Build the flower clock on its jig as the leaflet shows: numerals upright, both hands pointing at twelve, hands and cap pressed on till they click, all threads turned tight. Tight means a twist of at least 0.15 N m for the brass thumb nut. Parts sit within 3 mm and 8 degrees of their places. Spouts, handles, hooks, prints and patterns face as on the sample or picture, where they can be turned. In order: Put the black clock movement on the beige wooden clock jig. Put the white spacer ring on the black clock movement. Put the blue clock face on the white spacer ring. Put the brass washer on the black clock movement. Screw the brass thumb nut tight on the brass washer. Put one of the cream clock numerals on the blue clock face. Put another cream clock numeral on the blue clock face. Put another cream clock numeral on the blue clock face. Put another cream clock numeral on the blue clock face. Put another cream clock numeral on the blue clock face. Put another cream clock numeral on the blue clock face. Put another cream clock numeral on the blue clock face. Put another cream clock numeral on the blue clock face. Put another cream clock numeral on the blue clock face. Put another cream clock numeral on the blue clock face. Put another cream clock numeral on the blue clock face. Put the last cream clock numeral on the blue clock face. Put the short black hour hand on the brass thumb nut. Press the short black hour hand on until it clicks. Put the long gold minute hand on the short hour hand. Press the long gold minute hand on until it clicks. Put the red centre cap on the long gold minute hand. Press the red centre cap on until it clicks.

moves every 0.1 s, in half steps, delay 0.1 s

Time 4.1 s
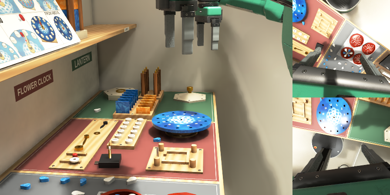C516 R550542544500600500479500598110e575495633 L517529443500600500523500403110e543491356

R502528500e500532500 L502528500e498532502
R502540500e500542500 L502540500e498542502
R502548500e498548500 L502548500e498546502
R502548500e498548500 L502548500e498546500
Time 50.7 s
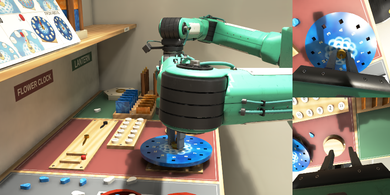C516 R521580545500600501518499598040e565533625 L518600478500600500557500418025e518539386

L502500500500612498500
L502500498500614498500e498508498
L502500498500612500500
L502500498500612500500
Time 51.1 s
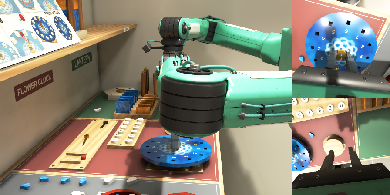C516 R521580545500600501518499598040e565533625 L518600478500600500477500403025e518541386

L502498498500612500500e500508500
L502498500500612498500
L500498500500612500500e499502504
L500500498500612500500
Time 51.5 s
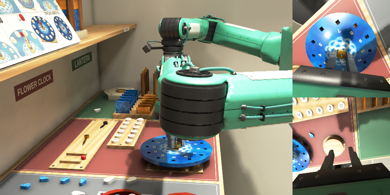C516 R521580545500600500518499598040e565533625 L518600479500600500413500451025e518543386

L502500498500612500500
L502500498500614500500
L502498498500612500500e499502504
L500498498498612500500
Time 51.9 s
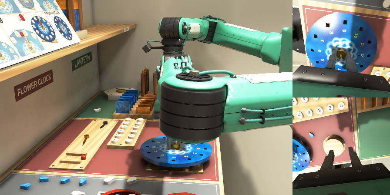C516 R521580545500600500518499598040e565533625 L518600479500600500405499532025e518544386

L500500498498612500500
L500500498500612500500
L500500498500612500500e500502500
L500500500500612500500
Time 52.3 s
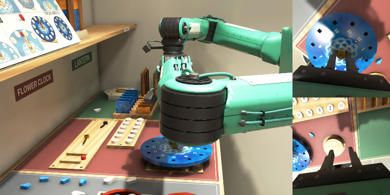C516 R521580545500600500518499598040e565533625 L518600478500600500460500592025e518545386

L500500500498588500500
L500500500498542500500
L500500500500512500500
hold
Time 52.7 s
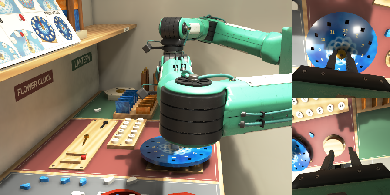C516 R521580545500600501518499598040e565533625 L518600478500600500519500598025e518545386

hold
L500498500500498500510
L500498500500498500507
hold
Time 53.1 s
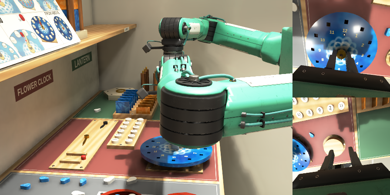C516 R521580545500600501518499598040e565533625 L518600478500600500520500598025e518546386

hold
L504498499500476502500
L502500498500430502500
L502500500500398500500e500494502
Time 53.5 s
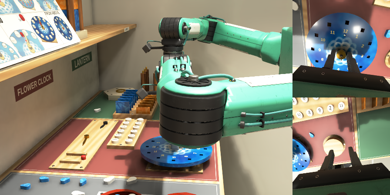C516 R521580545500600501518499598040e565533625 L518600478500600500517500598032e518545386

L502498500500390500500
L502498500500390500500
L502498500500388500500e500496502
L500498498500388500500
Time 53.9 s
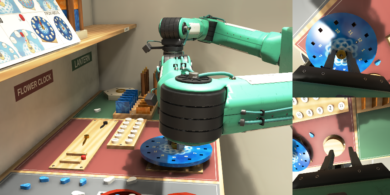C516 R521580545500600501518499598040e565533625 L518600479500600500439500579032e518545386

L502498498500388500500
L502498498500388500500e500496500
L502498500500388500500
L502498500500388500500
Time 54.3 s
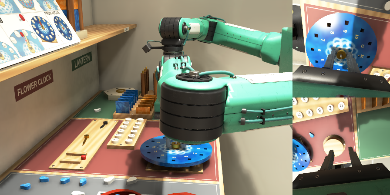C516 R521580545500600501518499598040e565533625 L518600478500600500400500508032e518543385

L502500500500388500500e500496502
L502500500500388500500
L502498500500388500500e500492500
L502498498500386500500
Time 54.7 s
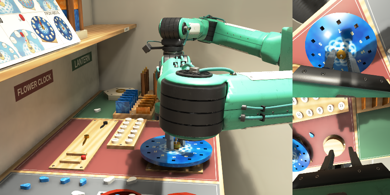C516 R521580545500600501518499598040e565533625 L518600479500600500427500432032e518542386

L502498498500388500500
L502498498500390500500e500496500
L500498500500388500500
L500498500500386500500e501488504
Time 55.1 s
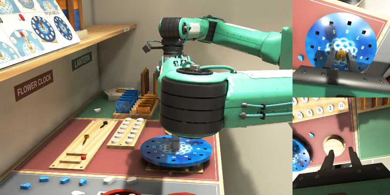C516 R521580545500600501518499598040e565533625 L518600478500600500501500400032e518541386

L502500498500388500500
L502498500500390502500
L502498500500388502500
L502498498500412500500
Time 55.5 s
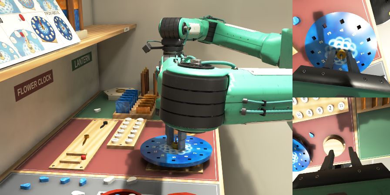C516 R521580545500600500518500598040e565534625 L518600478500600500575500434032e518539386

L502498498500456500500
hold
hold
L502498500500500500468
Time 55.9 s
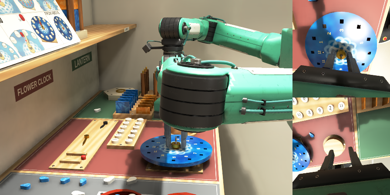C516 R521580545500600501518499598040e565534625 L518600478500600500595500469032e518539386

hold
hold
hold
L502498498500526500500
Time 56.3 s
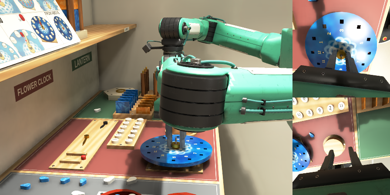C516 R521580545500600501518499598040e565534625 L518600479500600500595500469024e518539386

L502498498500570500500e500498502
L500498500500600500500
L500498500500610500500
L500498500500612500500
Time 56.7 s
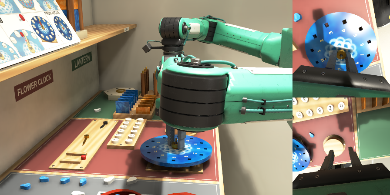C516 R521580545500600501518499598040e565533625 L518600478500600500565500424024e518539386

L500498500500612500500e498508498
L500498500500610498500
L502498498500612500500e500504502
L502500498500612500500
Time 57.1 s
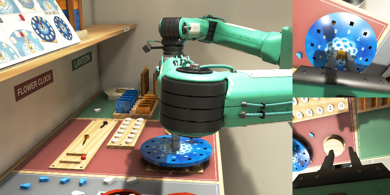C516 R521580545500600501518499598040e565533625 L518600479500600500488500401024e518541386

L502500498500614500500
L500498500500612500500e499504504
L500498500500612500500
L502498500500612500500
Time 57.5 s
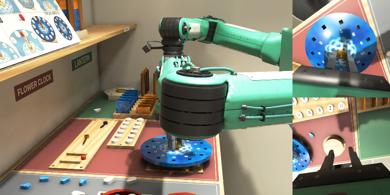C516 R521580545500600500518499598040e565533625 L518600478500600500418500443024e518542386

L502500500500612500500e498506500
L502500498500612500500
L502498498500610500500
L502498500500614500500e499502504
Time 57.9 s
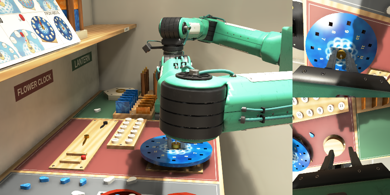C516 R521580545500600501518499598040e565533625 L518601478500600500402500522024e518543386

L500500500498612500500
L500500500500612500500
L502500498500612500500
L502500498500612500500e499504504
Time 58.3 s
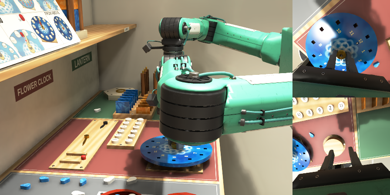C516 R521580545500600500518499598040e565533625 L518601479500600500451500587024e518544386

L500500500500612500500
L500498500500588500500
L500498500500544500500
hold
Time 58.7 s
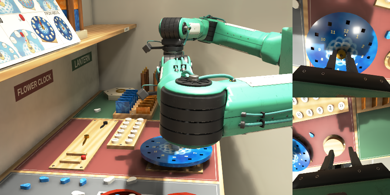C516 R521580545500600501518499598040e565533625 L518601478500600500518500598024e518546386

hold
L502498498500500500510
L502498498500500500508
L502500500500492500500
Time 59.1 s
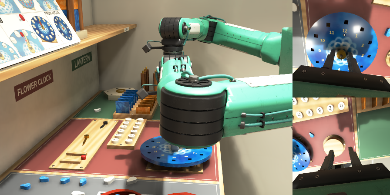C516 R521580545500600501518499598040e565533625 L518601478500600500520500598034e518546385

L502500500500452500500
L502498500500412500500e500494502
L500498498498392502500
L502498498498388502500
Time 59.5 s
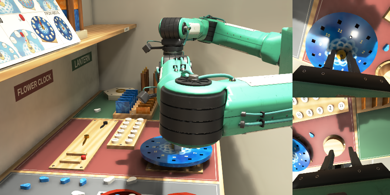C516 R521580545500600501518499598040e565533625 L518601478500600500477500597032e518545386

L502498500500388500500e500496502
L502498500502388500500
L502498498500388500500
L502498498500386500500e500496500
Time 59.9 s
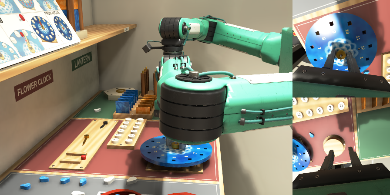C516 R521580545500600501518499598040e565533625 L518601479500600500412500548032e518544386

L500498500500388500500
L502500500500386500500
L502500500500388500500e500496502
L502498498500388500500
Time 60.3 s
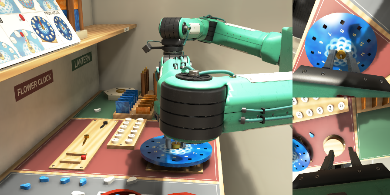C516 R521580545500600501518499598040e565533625 L518601479500600500406500467032e518544386

L502498498500386500500
L502498500500388500500e500494502
L502498500500388500500
L502498500500388500500
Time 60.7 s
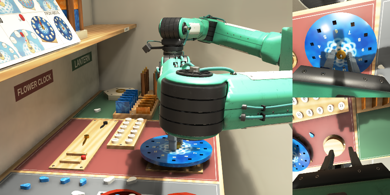C516 R521580545500600501518499598040e565533625 L518601478500600500452500412032e518542386

L502500498498390500500e499490504
L500498498498386500500
L502498500500388502500
L502498500500388502500
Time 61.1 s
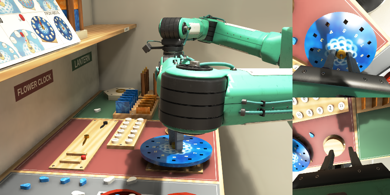C516 R521580545500600501518499598040e565533625 L518601478500600500542499409032e518540386

L502498498500386502500e500496498
L500498498500394500500
L502498500500436500500
L502498500500476500500
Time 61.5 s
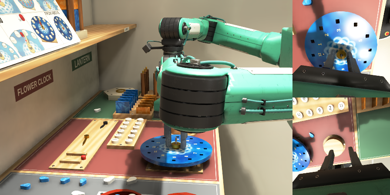C516 R521580545500600501518499598040e565533625 L518601478500600500594499465032e518539386

hold
L502500498502500500468
hold
hold
